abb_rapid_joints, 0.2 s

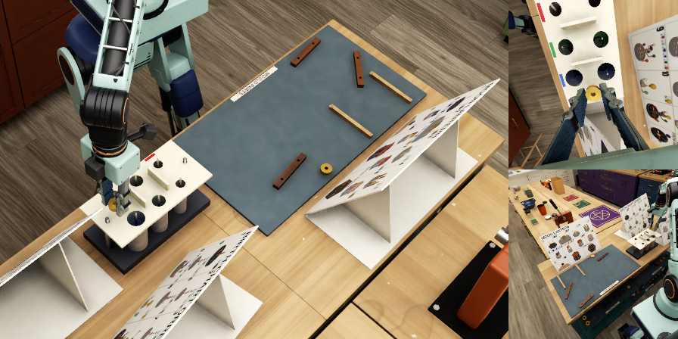R joints 28 41 -17 74 12 67 -148, 499 -367 170, 1 -1 -100, 98 21 1, 27. Torso joints 406. Base. Camera 1296 -801 1539, -41 42 -81, 62 78 9
MoveAbsJ [27.9,40.6,-16.7,73.6,11.8,66.6,-147.6], vmax, fine, tool0;
g_MoveTo 26.9;
Set_torso [406.0];
Set_base [0.0,0.0,0.0];

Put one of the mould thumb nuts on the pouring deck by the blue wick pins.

MoveAbsJ [28.7,40.9,-16.2,73.1,11.6,66.8,-149.8], vmax, fine, tool0;
g_MoveTo 21.2;
Set_base [-0.1,-0.1,0.0];
